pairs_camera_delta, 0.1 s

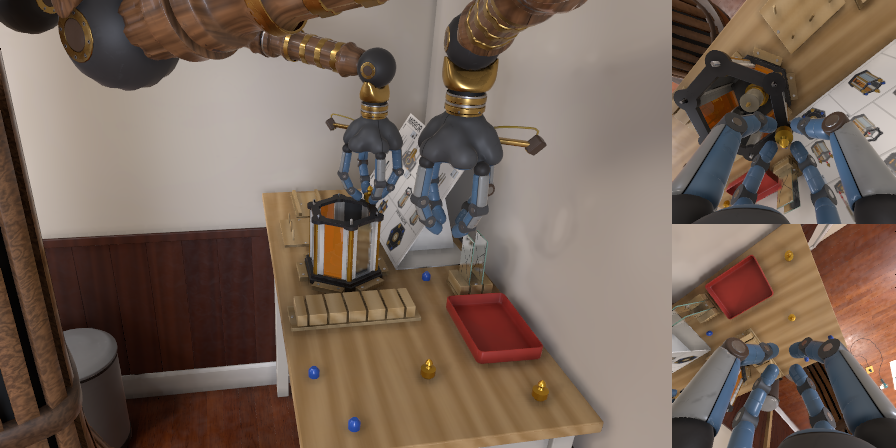R 184 -5 922, -3 90 44, -90 16 -40, 29, tips 0 -24 179, 24 0 179, 0 24 179, -24 0 179. L 78 -74 1315, -2 90 44, -25 -43 87, 34, tips 0 27 179, 27 0 179, 0 -27 179, -27 0 179. Camera 694, 3 -90 -44

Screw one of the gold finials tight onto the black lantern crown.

R: position x=+0 y=+0 z=+0 grip=-1 thumb thumb_x=+0 thumb_y=+0 thumb_z=+0 index index_x=+0 index_y=+0 index_z=+0 middle middle_x=+0 middle_y=+0 middle_z=+0 ring ring_x=-1 ring_y=+0 ring_z=-1 | L: position x=+0 y=+1 z=+1 rotation rx=+0.7 ry=-21.1 rz=-10.3 grip=+1 thumb thumb_x=+0 thumb_y=+0 thumb_z=+0 index index_x=+0 index_y=+0 index_z=+0 middle middle_x=+0 middle_y=+0 middle_z=+0 ring ring_x=+0 ring_y=+0 ring_z=+0
